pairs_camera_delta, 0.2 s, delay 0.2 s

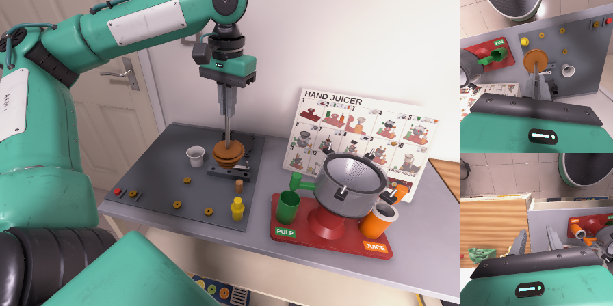R 604 102 193, 0 77 64, -99 -7 8, 43. L -6 -99 480, 0 76 64, -82 -37 44, 8. Base. Head 36 40. Camera 566, 0 -76 -64

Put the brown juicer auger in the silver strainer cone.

R: position x=+1 y=+1 z=+0 | L: position x=+96 y=-15 z=-55 rotation rx=+0.3 ry=+15.0 rz=+13.0 grip=-7 | base forward=+0 left=+0 turn_left=+0.0 | head pan=-0.1 tilt=+0.0
